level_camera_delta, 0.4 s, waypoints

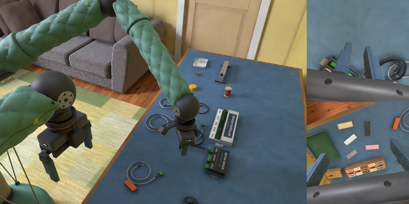R -200 506 417, 0 100 0, 48 0 87, 110. L 118 723 647, 2 100 0, -15 0 99, 23. Camera 809, 1 61 79, 100 -1 0

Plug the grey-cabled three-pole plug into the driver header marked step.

R500500500500500500500 L413540444499446502500
